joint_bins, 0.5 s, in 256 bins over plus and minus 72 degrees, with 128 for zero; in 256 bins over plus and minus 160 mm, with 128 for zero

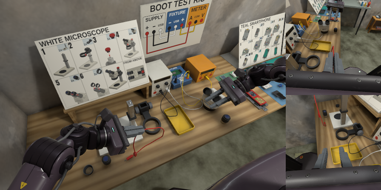R joints 56 95 -61 122 -43 41 -128, 401 -215 212, 12 82 -56, 99 -14 0, 29. L joints 77 91 -73 134 -38 40 -112, 367 124 277, 4 -88 -48, -100 -5 0, 3. Torso joints 704. Base. Camera 129 204 762, 60 -24 -77, -38 -92 -1

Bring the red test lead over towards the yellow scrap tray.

134 127 122 127 127 128 127 66 125 116 108 130 128 102 114 11 130 128 128 128
